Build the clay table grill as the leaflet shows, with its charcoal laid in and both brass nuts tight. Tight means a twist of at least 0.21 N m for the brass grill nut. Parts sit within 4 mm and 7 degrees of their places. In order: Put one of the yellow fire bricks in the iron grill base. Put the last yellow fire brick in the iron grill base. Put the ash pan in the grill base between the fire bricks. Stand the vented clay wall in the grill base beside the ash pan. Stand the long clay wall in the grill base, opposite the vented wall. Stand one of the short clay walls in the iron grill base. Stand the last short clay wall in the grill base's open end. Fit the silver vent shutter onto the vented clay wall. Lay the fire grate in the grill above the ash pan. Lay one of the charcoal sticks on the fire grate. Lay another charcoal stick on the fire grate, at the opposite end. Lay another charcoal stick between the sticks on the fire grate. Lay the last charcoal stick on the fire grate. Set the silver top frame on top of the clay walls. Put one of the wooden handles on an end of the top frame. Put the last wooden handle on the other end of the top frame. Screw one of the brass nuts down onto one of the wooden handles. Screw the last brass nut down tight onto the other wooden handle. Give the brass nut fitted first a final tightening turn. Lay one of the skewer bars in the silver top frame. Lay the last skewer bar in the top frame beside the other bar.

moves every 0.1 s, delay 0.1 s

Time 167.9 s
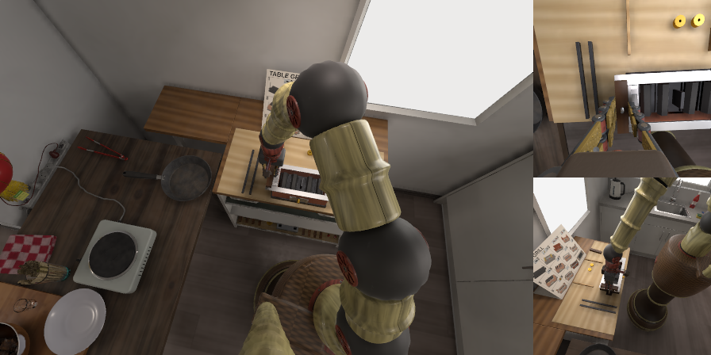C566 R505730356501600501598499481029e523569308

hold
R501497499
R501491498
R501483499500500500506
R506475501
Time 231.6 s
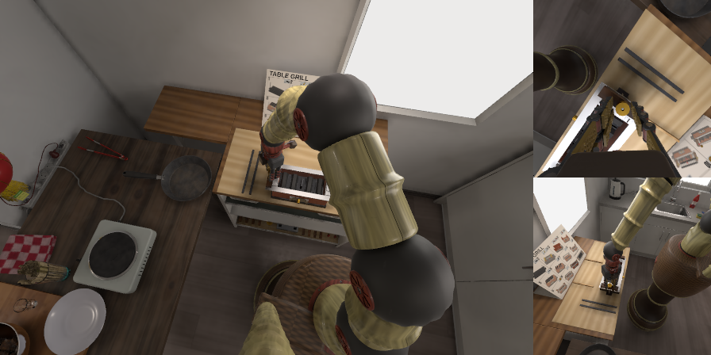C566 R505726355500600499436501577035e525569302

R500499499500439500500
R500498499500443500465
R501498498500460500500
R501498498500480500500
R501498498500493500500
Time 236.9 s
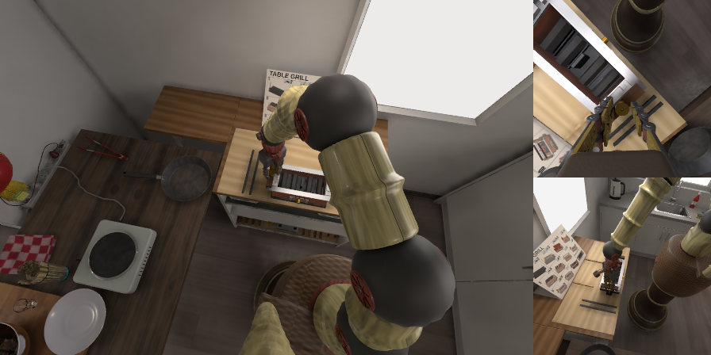C566 R505726355500600499431499428035e525569302

R501498498500440500500
R500498498500439500500
R500499498501439500500
R500498499501439500500
R501498499500439500500
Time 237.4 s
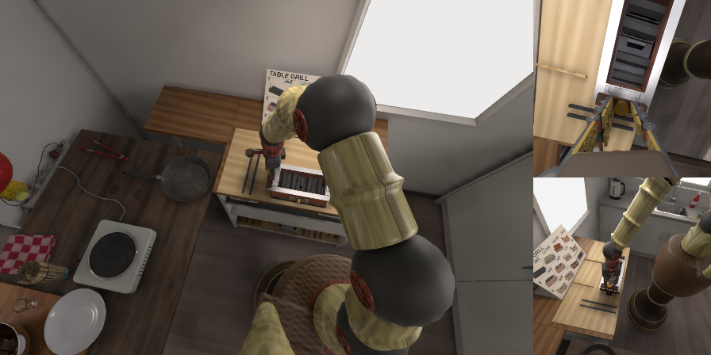C566 R505726355501600499532499405035e525569302

R501498499500439500500
R501499499500440500500
R501498499500440500500
R501498499500439500500
R501498498500439500500
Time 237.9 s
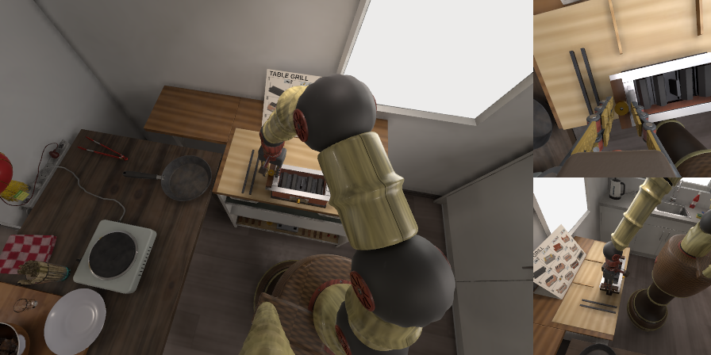C566 R505726356501600499600499496035e525569302

R500498498501439500500
R500498499501439500500
R501498499500439499500
R501498499500440499500
R500498499500440500500
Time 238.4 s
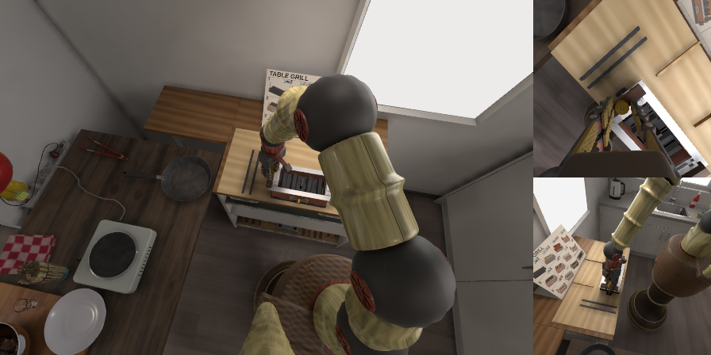C566 R505726356501600500558500581035e525569302

R500498498500439500500
R501498498500439500500
R501498498500439500500
R501499499500439500500
R501499499500439500500
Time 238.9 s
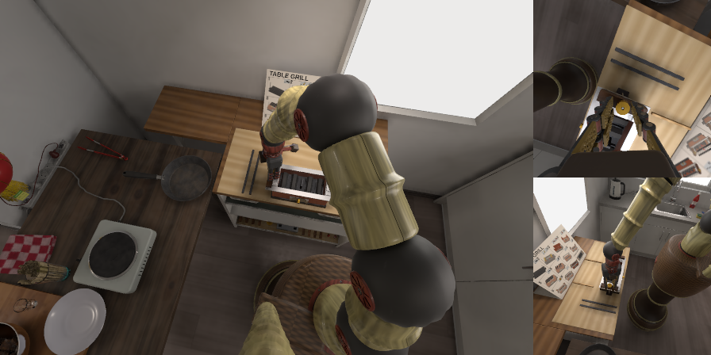C566 R505726355500600499454501589035e525569302

R501498499500440500500
R500498498500440500500
R500498498500443500465
R500498498500460501500
R501498499500480501500
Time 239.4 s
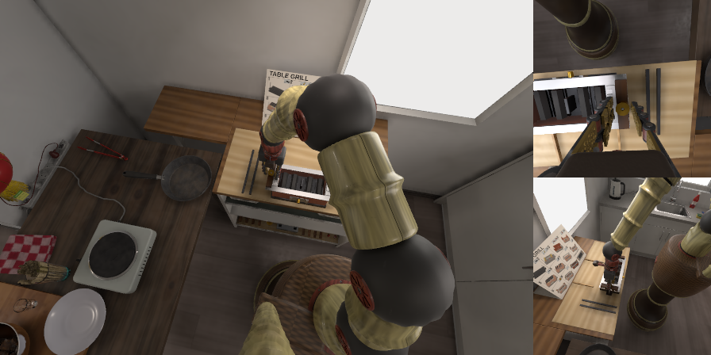C566 R505726355500600499400500501035e525569302

R501498499501493500500
hold
R501498498500500500500
hold
hold
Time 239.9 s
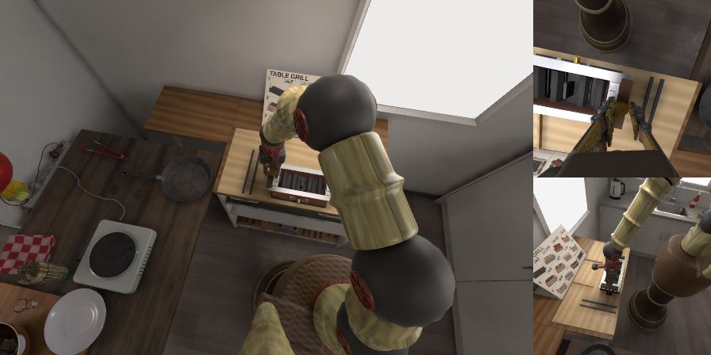C566 R505726355500600499400500494025e526569302

hold
R502498498500525500500
R502498498500550500500
R502498498500561500500
R502498498500562500500
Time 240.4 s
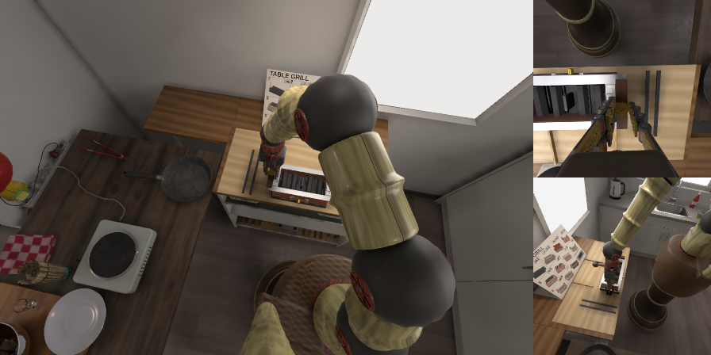C566 R505726355500600499407500538025e526569302

R502498498500562500500
R502498498500562500500
R502498498500563500500
R502498497500563500500
R502498497500562500500
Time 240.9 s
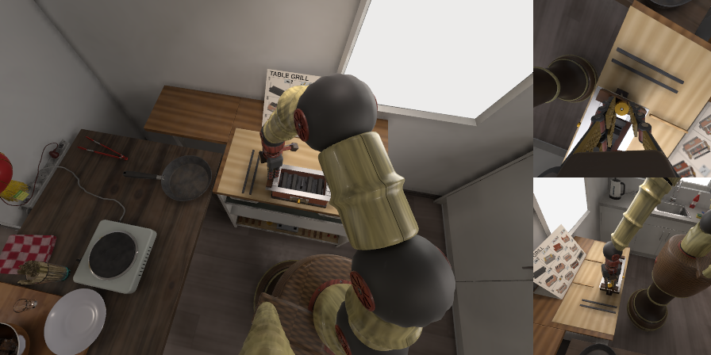C566 R505726356500600500492500600025e526569302

R502498497500562500500
R502498497500563500500
R502498497500563500500
R501498497500562500500
R501498497500562500500
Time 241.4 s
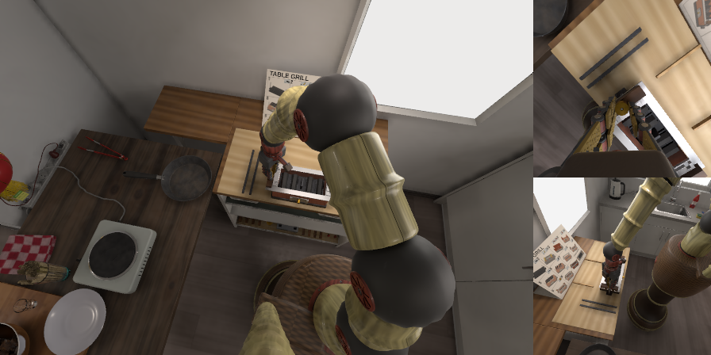C566 R505726356501600500591499542025e525569301

R501498497500562500500
R501498497500563500500
R501497497500563501500
R501497497500562501500
R501497498500562500500
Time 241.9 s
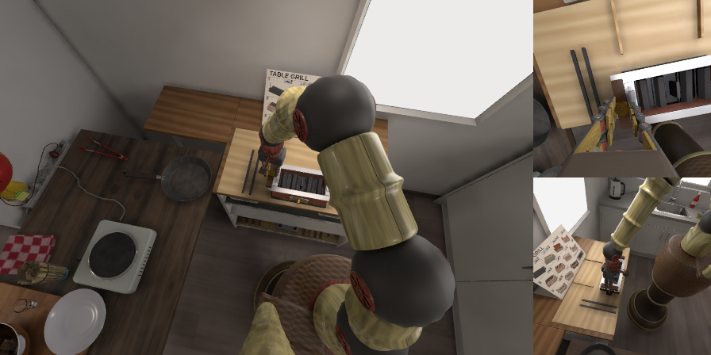C566 R505726355501600499578499437025e525569301

R501497498500563500500
R501497498500563500500
R501497498500562500500
R501497498500561500500
R501497498500562500500
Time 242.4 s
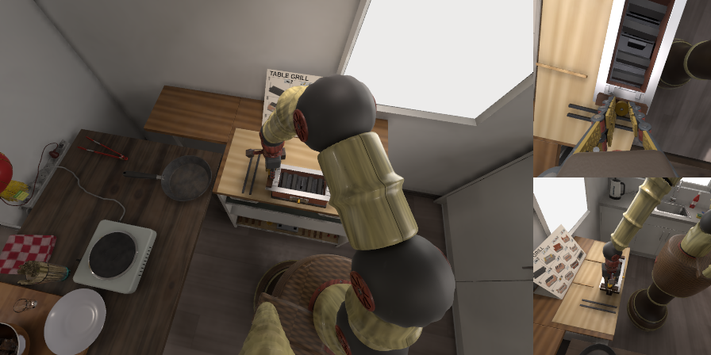C566 R506726355501600499479499402025e526569302

R501497498500562500500
R501497499500558500510
R501497499500537500500
R501497499500515500500
hold
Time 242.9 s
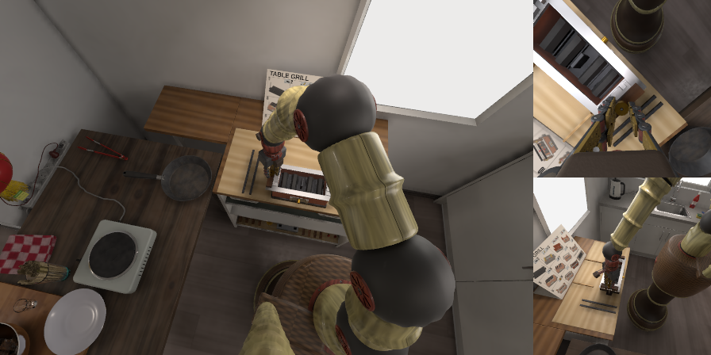C566 R505726355501600499417500445025e526569302

hold
R501497499
R500498499500496500500
R500499499500477500500
R500499499501455500500
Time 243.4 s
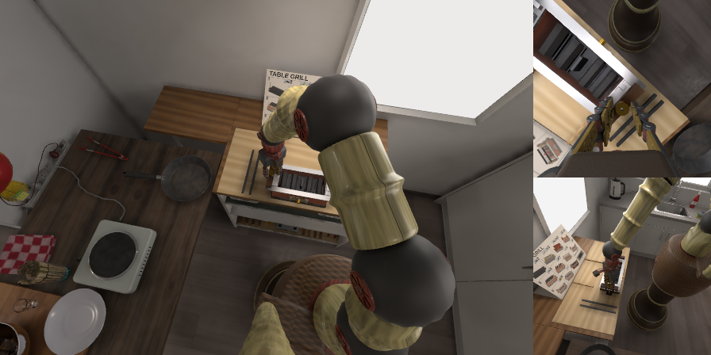C566 R505726356501600498424500435035e525569302

R501498498501444500500
R501498498500442500500
R501498498500441500500
R501498499500441500500
R501498499500441500500
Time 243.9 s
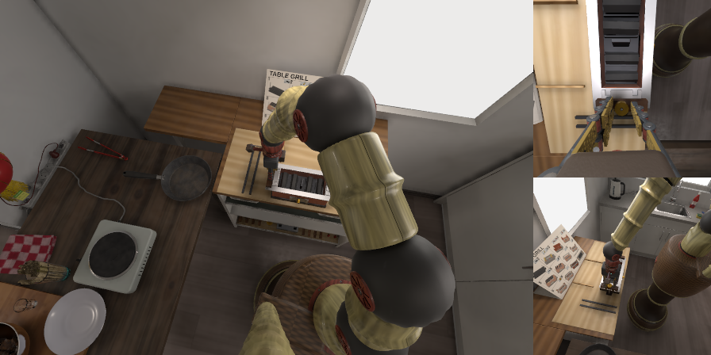C566 R505726355501600499517499401035e525569302

R500498499500441500500
R500498498500442500500
R501498498500442500500
R501498499500441500500
R501498499500441500500
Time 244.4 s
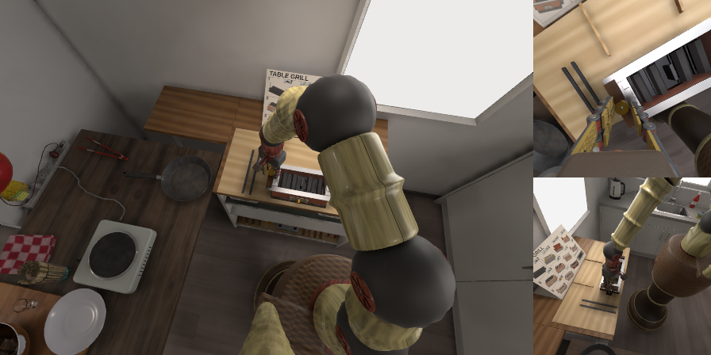C566 R505726355501600500590499457035e525569302

R501498499500442500500
R501498498500442500500
R500498499501441500500
R500498499501441500500
R501499498500442499500
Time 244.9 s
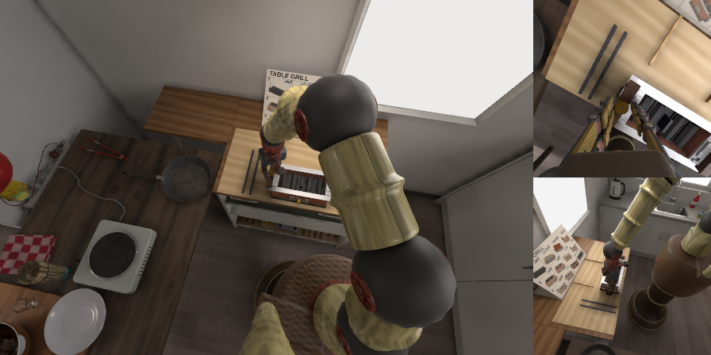C566 R505726356500600500575500566035e525569302

R501499498500442499500
R500498499500441500500
R500498499500441500500
R501498499500442500500
R501498498500445500465
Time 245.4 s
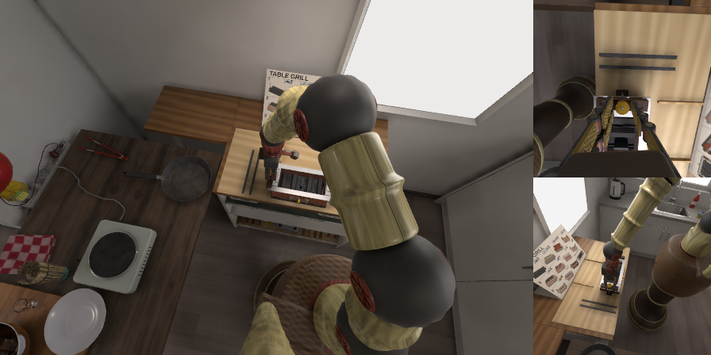C566 R505726356501600499490501600035e525569302

R501498499500461500500
R501498498500480500500
hold
hold
R500498499
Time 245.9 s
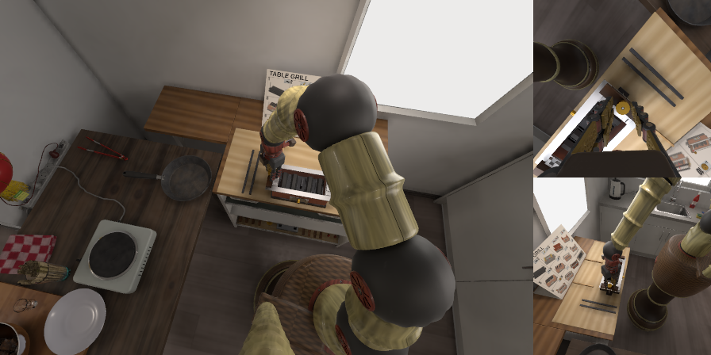C566 R505726355500600499446501584030e525569302

R501499498500500500500
hold
hold
R501499497500522500500
R501499497500545500500
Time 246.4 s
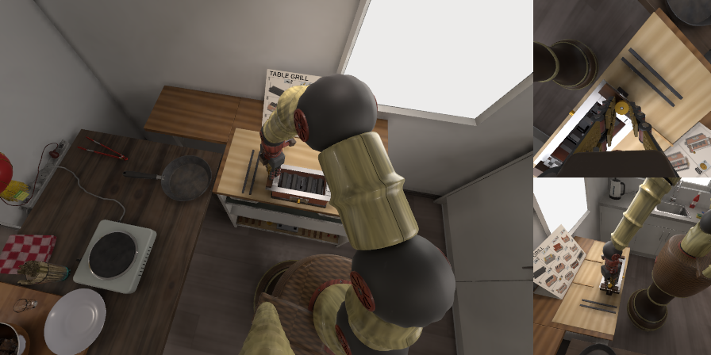C566 R505726356500600500455500589025e525569302

R501499497500556500500
R501498497500557501500
R501498497500557501500
R501498497500557500500
R501498498500557500500
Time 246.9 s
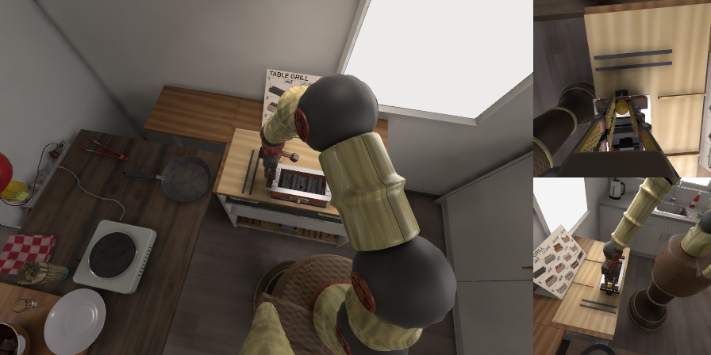C566 R505726355500600500551500586025e525569301

R501498498500558500500
R501498498500558500500
R501498498500557501500
R501498498500557501500
R501498498500556500500
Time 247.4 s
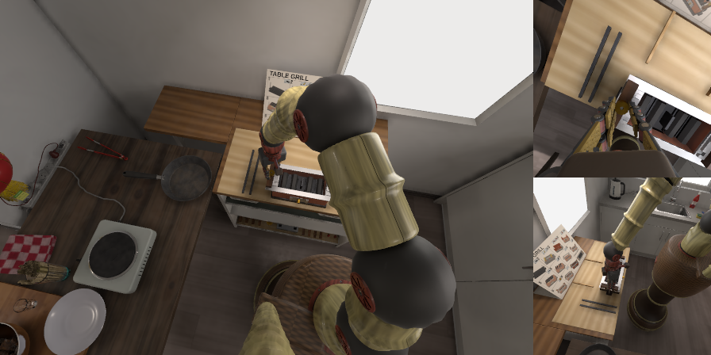C566 R505726355501600500599499511025e525569301

R501498498500548500500
R501498498500540500500
R501498498500537500500
R501498498500536500500
R501498498500535500500
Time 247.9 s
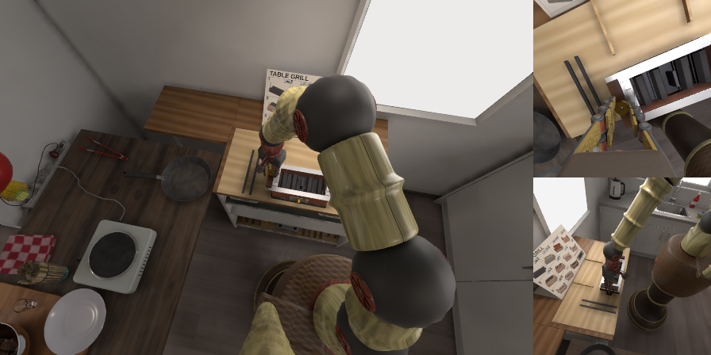C566 R505726355501600500578499438025e525569302

R501498498500535500500
R501498499500536500500
R502498499500536500500
R502498499500536500500
R503498498500536500500
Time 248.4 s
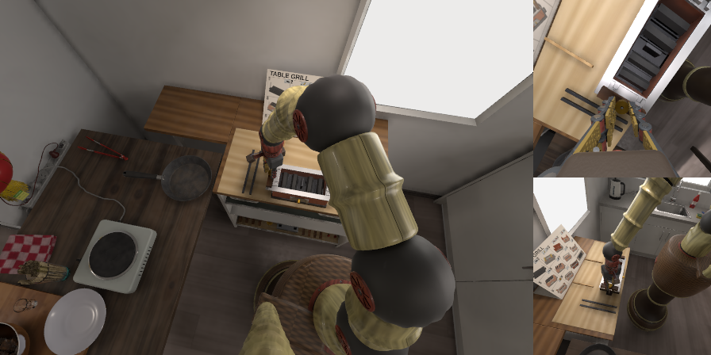C566 R505726356501600499527499404025e526569302

R503498498500536500500
R503498498500536500500
R503498498500536500500
R502498497500536499500
R501498498500536499500
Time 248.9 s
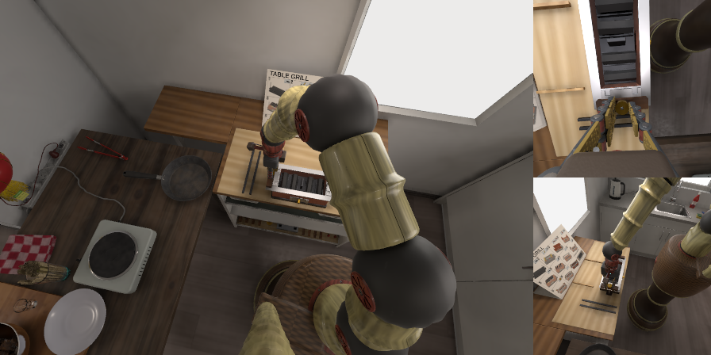C566 R505726355500600499459499409026e526569302

R501498499500536499500
R502498499500536500500
R502498498500533500500
R502499497500522500500
R502499497
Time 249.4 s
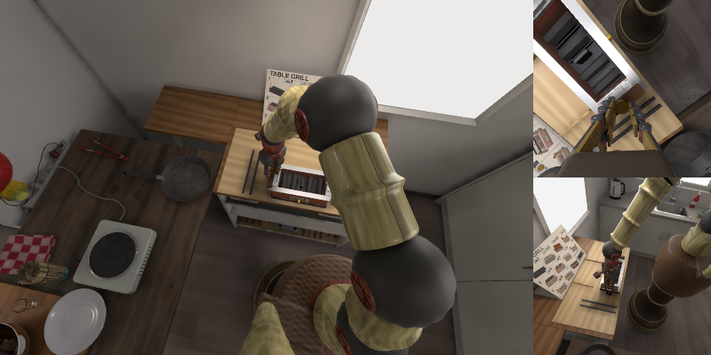C566 R505726356500600499417499444026e526569301

hold
hold
R502499497500501499510
hold
hold
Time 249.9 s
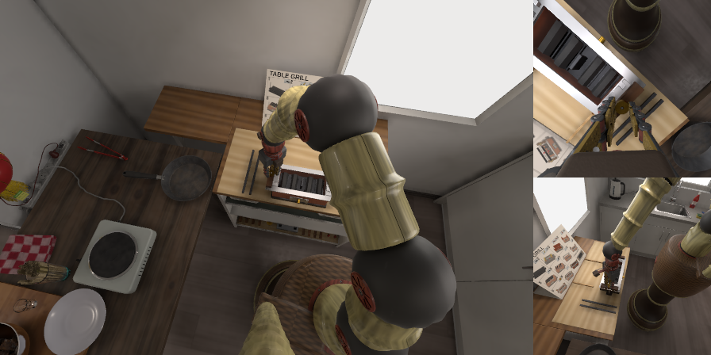C566 R505726356500600500416500445025e526569301

hold
hold
hold
R500494499
R500488499
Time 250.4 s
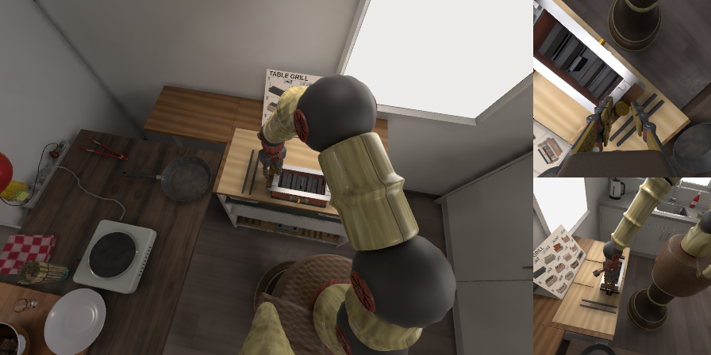C566 R505726355501600499416500446036e525569302

R500483499500499500500
R501483498
R504486498500494500504
R508490498500485500500
R514493497500474500500
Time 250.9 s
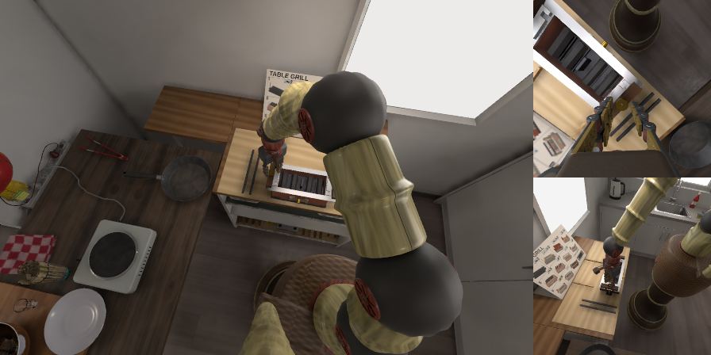C566 R506720355501600499420500440036e527564299

R519495495500463500500
R522495494500456500500
R524494494500453500500
R524494494500451500500
R525495494500451500500
